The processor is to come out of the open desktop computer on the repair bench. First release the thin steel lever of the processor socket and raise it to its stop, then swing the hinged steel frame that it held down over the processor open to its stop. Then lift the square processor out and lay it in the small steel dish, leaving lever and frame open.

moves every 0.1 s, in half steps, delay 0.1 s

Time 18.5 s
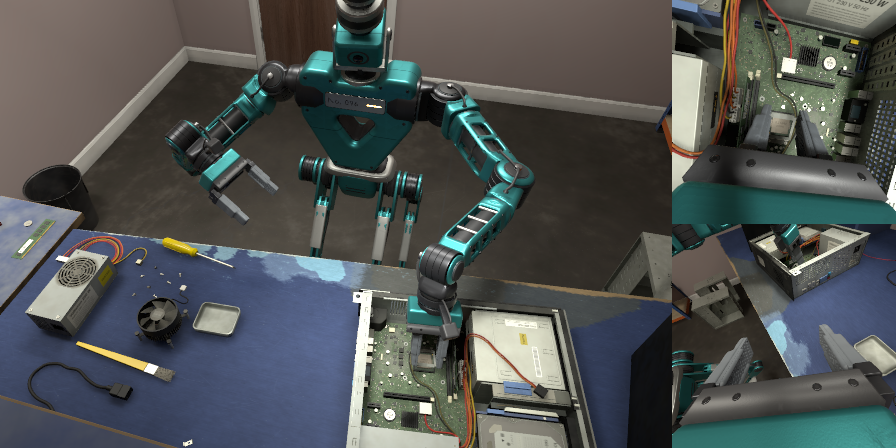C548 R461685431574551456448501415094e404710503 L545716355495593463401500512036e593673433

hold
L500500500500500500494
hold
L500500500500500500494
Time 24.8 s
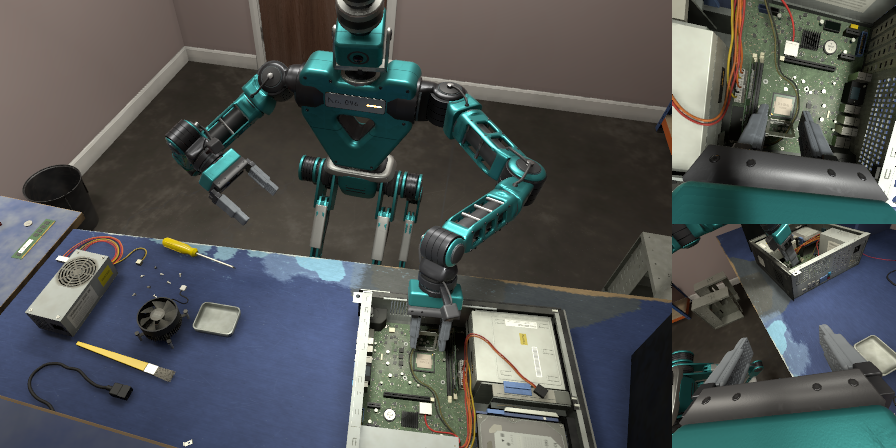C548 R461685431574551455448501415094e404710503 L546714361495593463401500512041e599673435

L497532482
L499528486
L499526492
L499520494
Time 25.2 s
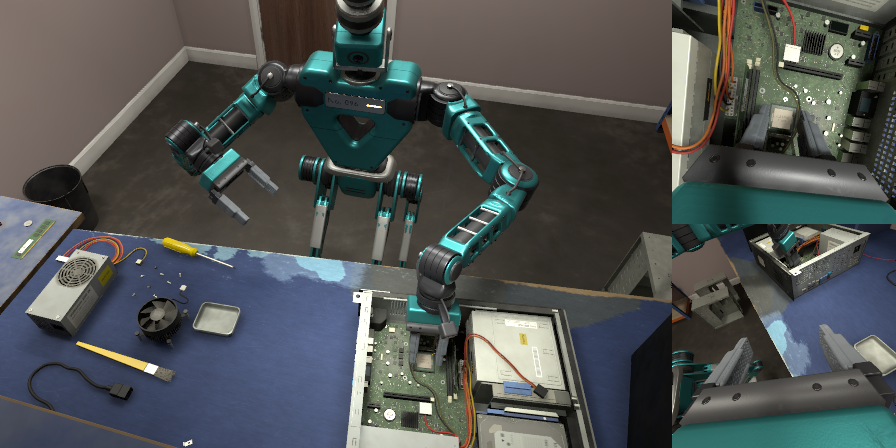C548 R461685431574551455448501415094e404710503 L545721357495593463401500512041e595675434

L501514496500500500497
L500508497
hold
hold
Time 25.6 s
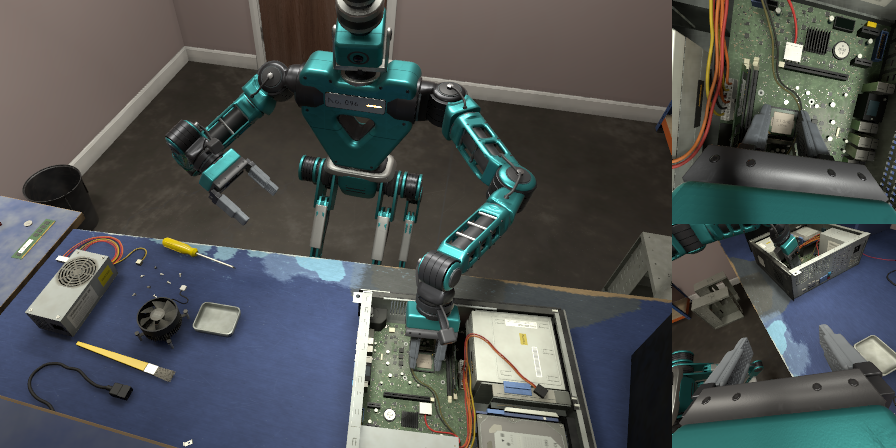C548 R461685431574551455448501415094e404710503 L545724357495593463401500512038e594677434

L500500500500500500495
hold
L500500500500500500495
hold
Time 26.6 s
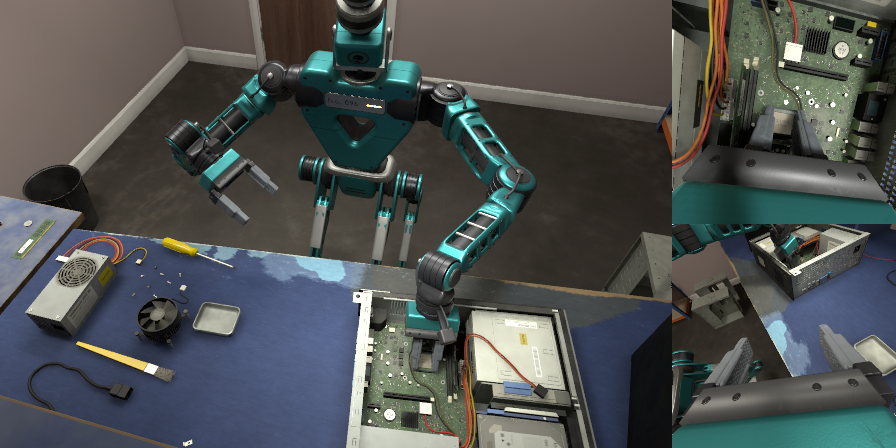C548 R461685431574551456448501415094e404710503 L545723357495593463401500512028e594677434

L500464500
L500454500
L500436500
L499420502
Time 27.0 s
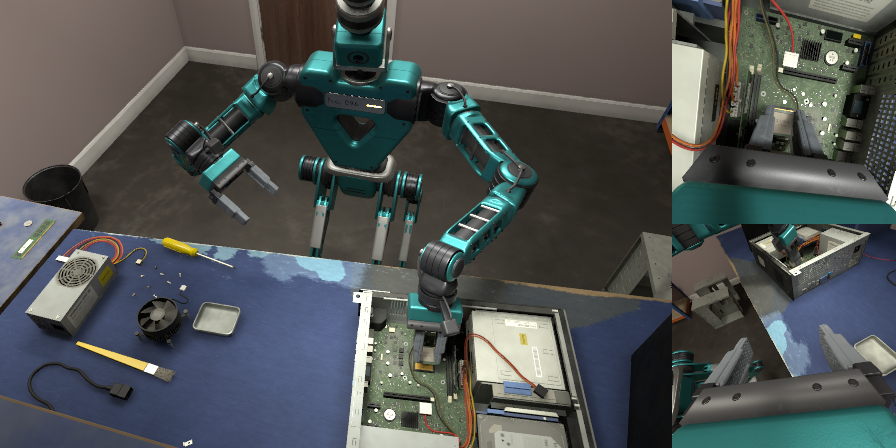C548 R461685431574551456448501415094e404710503 L545715357495593463401500512028e594674433

L489414504498502499500
R497500503 L475420505497504500500
R485500511 L446440512496510502500
R472500524 L419460519495514503500
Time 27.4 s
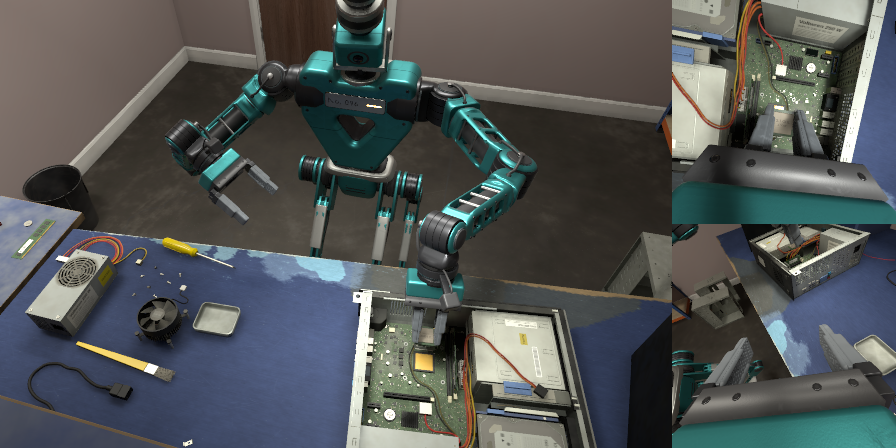C548 R460685431574551456448501415094e404710504 L541697358494592462401500515028e591666433

R463500532 L403484523492516504500
R459500536 L397502527491518505500
R458500538 L396510525492520504500
R458500538 L396508525492520504500
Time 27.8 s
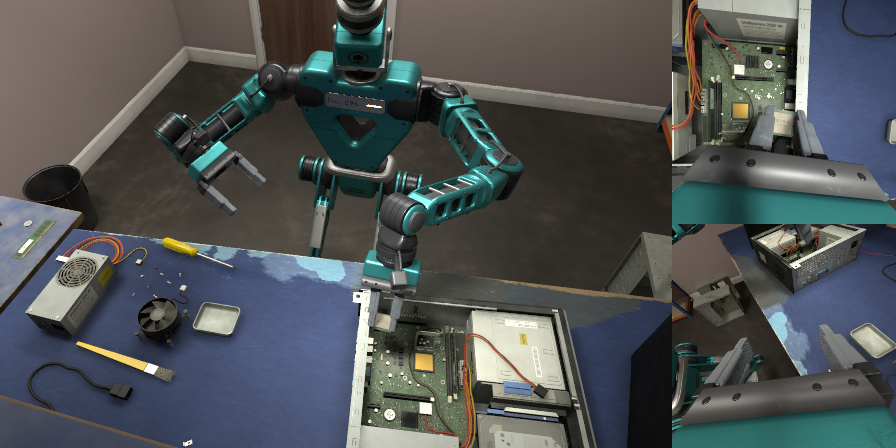C548 R452685438574551455448501415094e401710511 L520694363486590458404498528028e583664431

R458500538 L393508526491518505500
R459500536 L395508527491518505500
R458500535 L395508527491520505500
R458500535 L395508527491520505500
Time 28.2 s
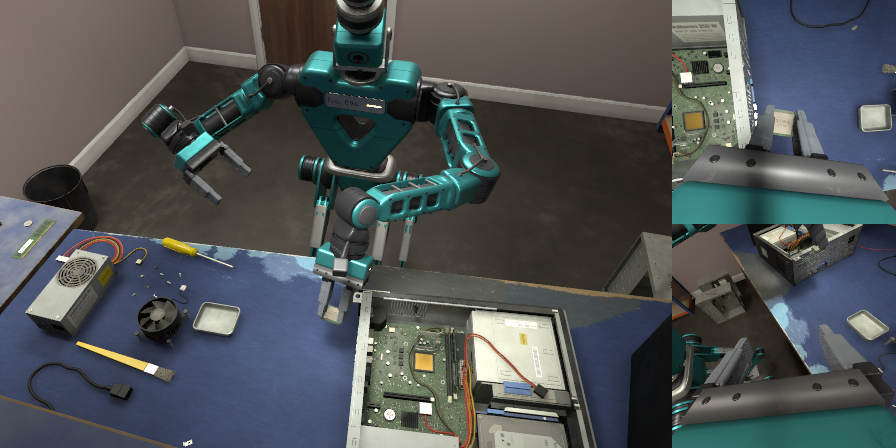C548 R443685447574551455448501415094e397710521 L496696369477586454409498541028e572665430

R464500530e498504527 L395510527492518504500
R475502524 L395508527492518504500
R487502513 L395508527491518505500
L396508525491518505500
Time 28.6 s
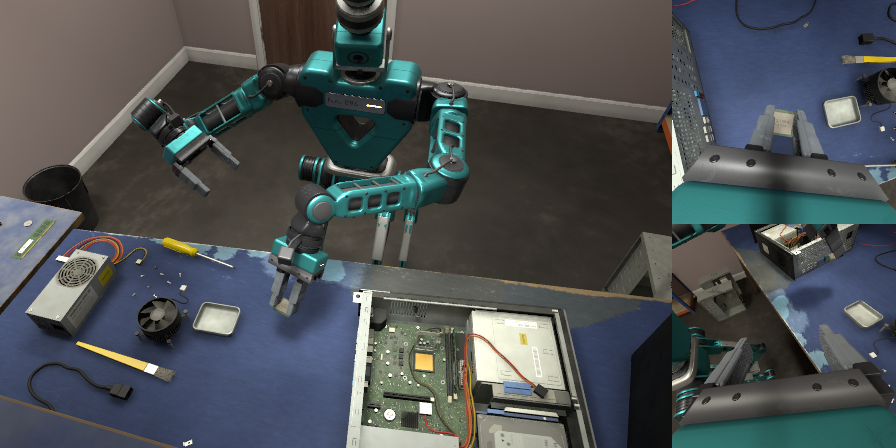C548 R436685453574551455448501415094e397710528 L473698374468582453416498554028e557667431

L397512527491518505500
R500500500 L400518526491518505500
L413528524493514505500
L428538518495510503500
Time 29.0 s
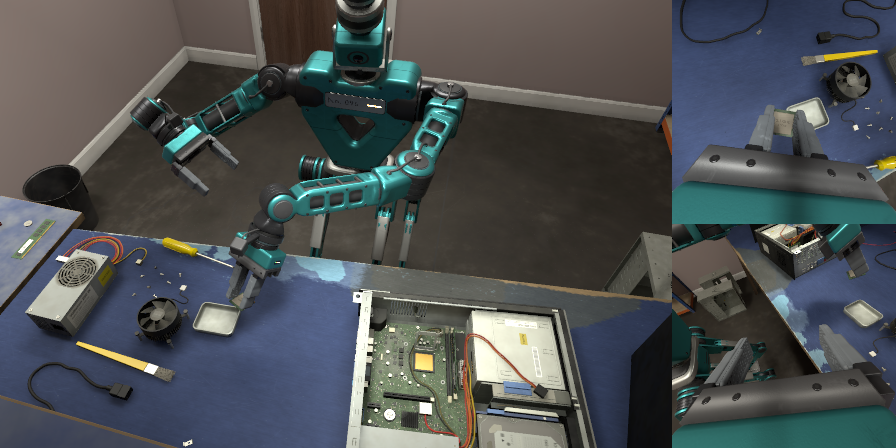C548 R436685453574551456448501415094e397710528 L450702380459578453424500565028e541668436

L443546512495506503500
L454550511496504502500
L467546509499502502500
L478536505
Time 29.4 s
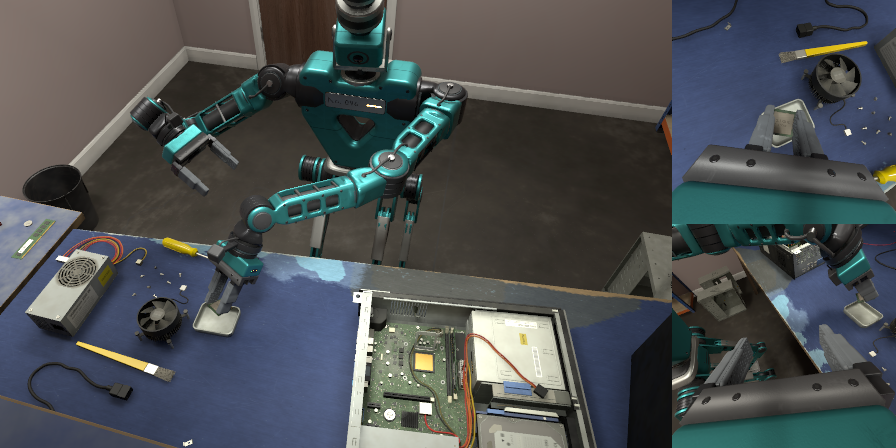C548 R436685453574551456448501415094e397710528 L438712383456576452427500568028e529673443

L490518502499500502500
hold
R500500500 L500500500
hold
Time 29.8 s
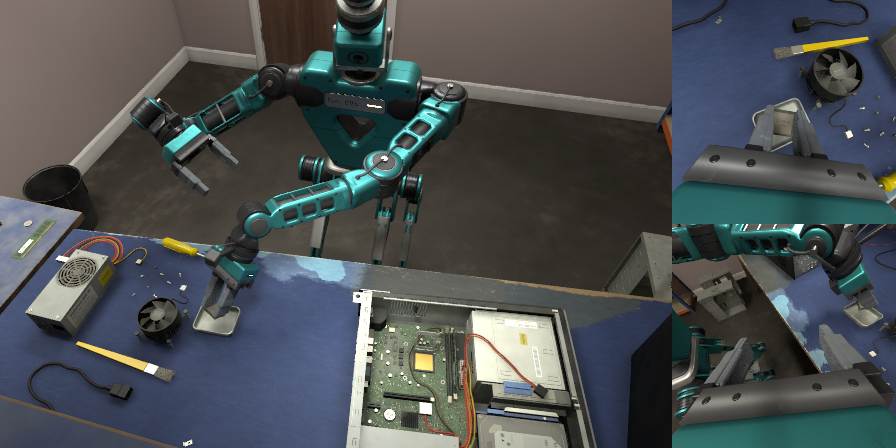C548 R436685453574551456448501415094e397710528 L436715384455575452427500568028e526675445

hold
L501516498500500500507
L501530498
L500534500
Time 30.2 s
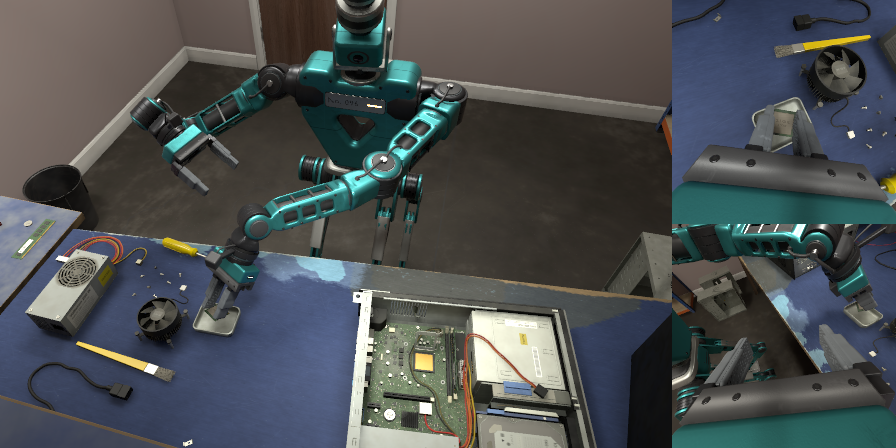C548 R436685453574551456448501415094e397710528 L436718383455576452427500568028e526676445

L500528500
L500520500
L501514498
L500510500
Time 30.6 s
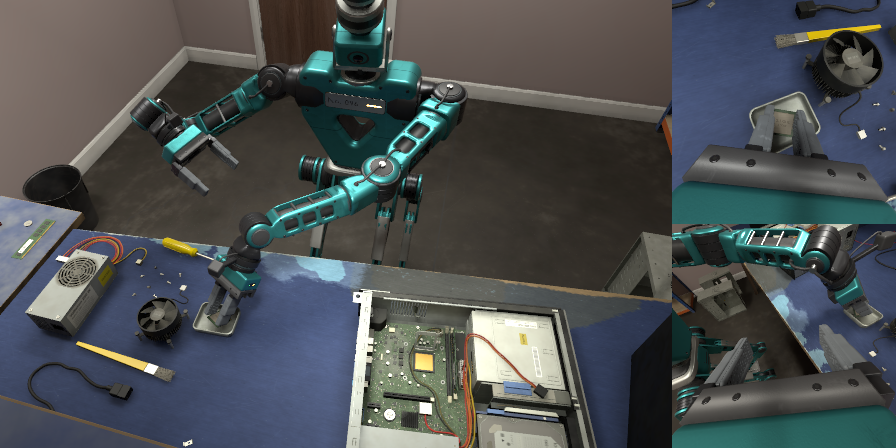C548 R436685453574551456448501415094e397710528 L436723383455575452427500568028e525679445

L500510500
L500508500
L500510500
hold
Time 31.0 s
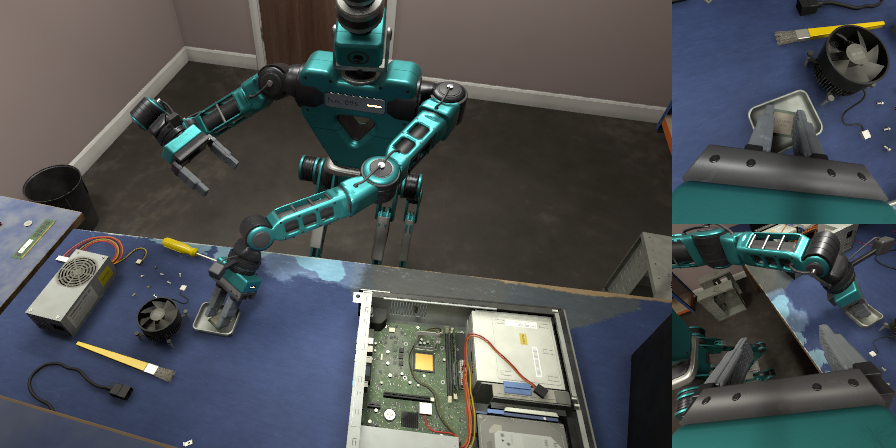C548 R436685453574551456448501415094e397710528 L436725383455575452427500568028e525680446

hold
hold
L502502501500500500510
L502502501500500500505
L501502498
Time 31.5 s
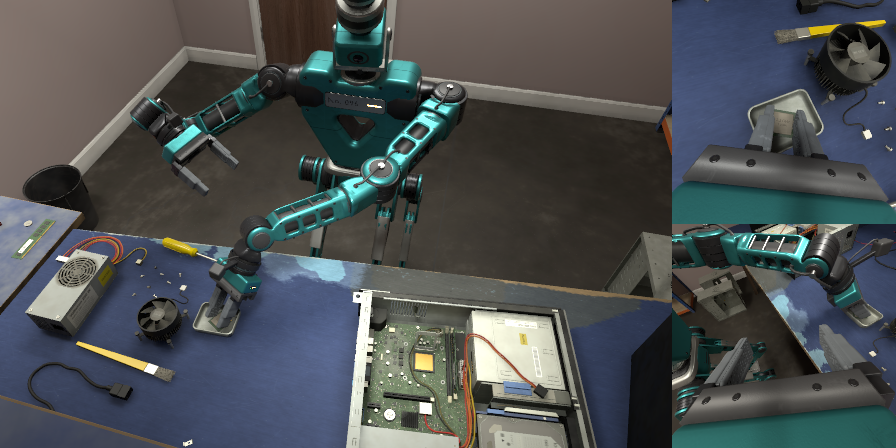C548 R436685453574551456448501415094e397710528 L436725384455575452427500568030e525681446

hold
hold
hold
L499492502
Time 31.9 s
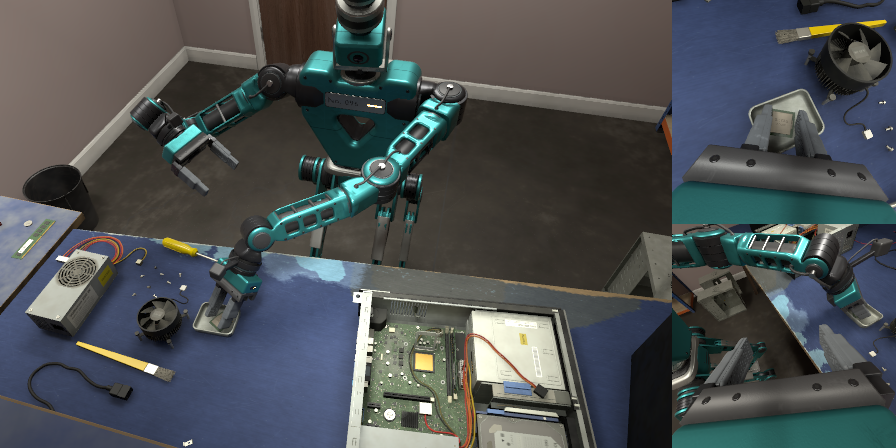C548 R436685453574551456448501415094e397710528 L437725383455575452427500568034e525681446

L500476503
L505458504500500500505
L508452509501500498500
L514446514504500498520
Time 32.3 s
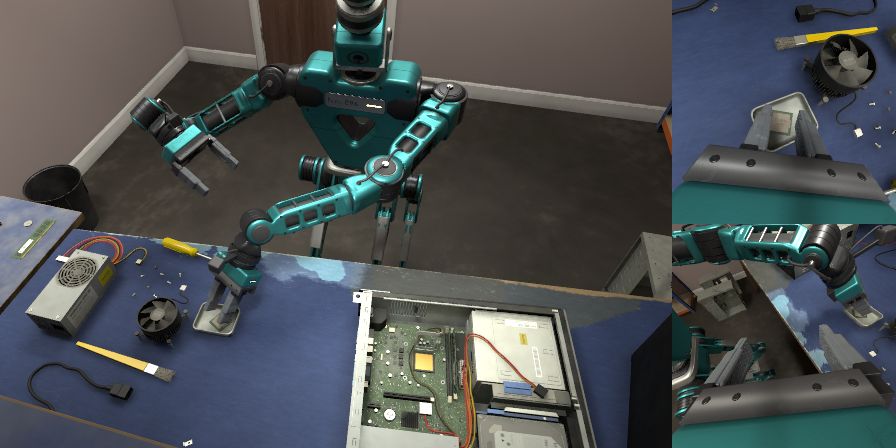C548 R436685453574551456448501415094e397710528 L437719384455576452427500568038e527678444

L521440522507500495500
L527434527508500494524
L527432530506500492500
L528432529506500492523
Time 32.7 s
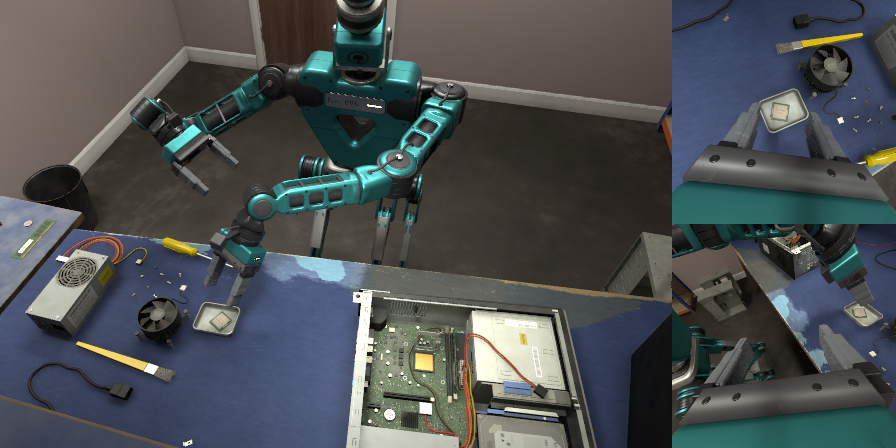C548 R436685453574551456448501415094e397710528 L442706389458579455427500568068e532671440

L527436527508500494500
L522446523508500494514
L516460518505500494500
L511476512
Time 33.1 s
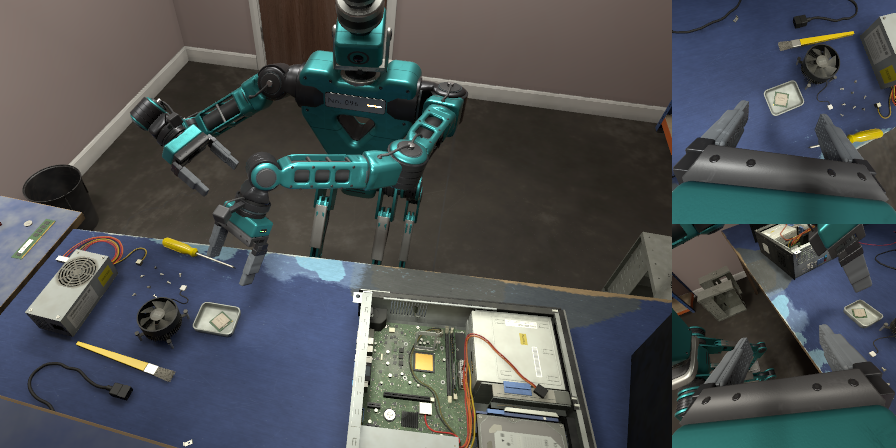C548 R436685453574551456448501415094e397710528 L447693395462583459427500568094e537663439

L505490504
hold
hold
hold
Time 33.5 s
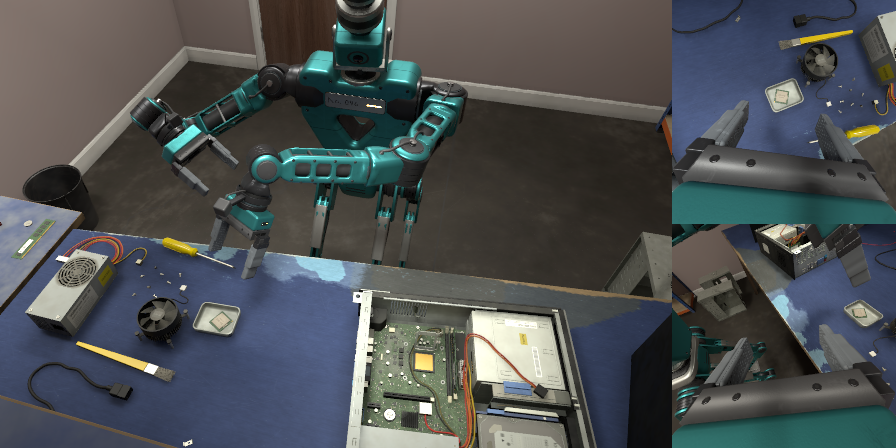C548 R436685453574551456448501415094e397710528 L448691396463584460427500568094e537661439

hold
hold
hold
hold
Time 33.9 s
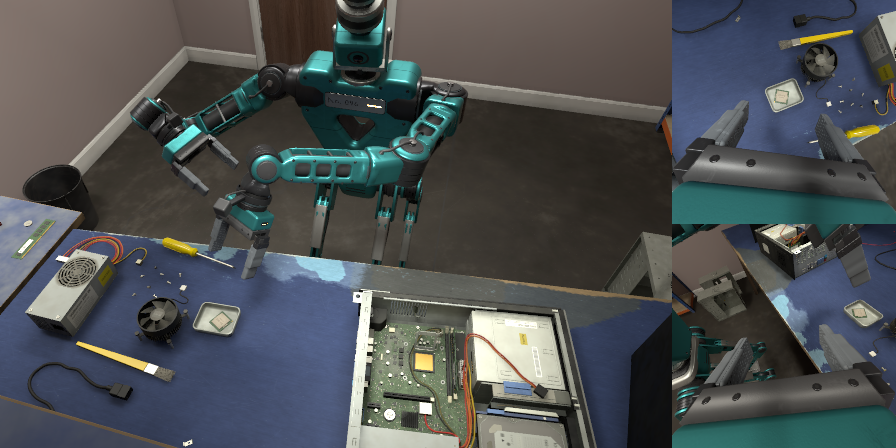C548 R436685453574551456448501415094e397710528 L448691396463584460427500568094e537661439

hold
hold
hold
hold
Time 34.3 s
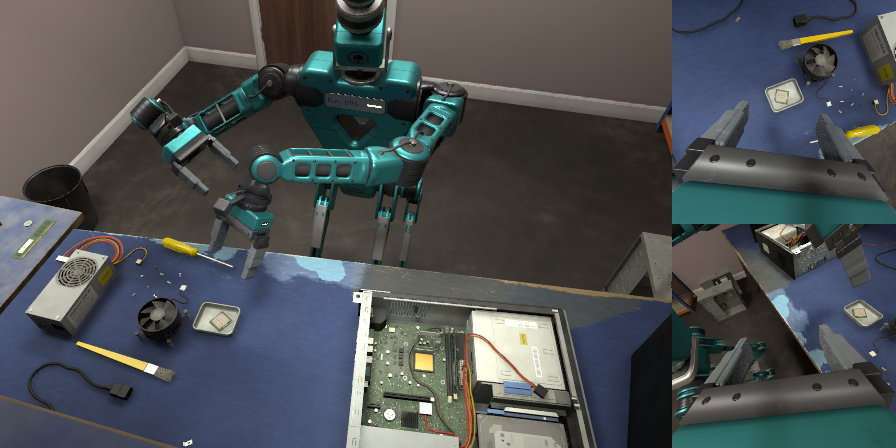C548 R436685453574551456448501415094e397710528 L448691396463584460427500568094e537661439

done
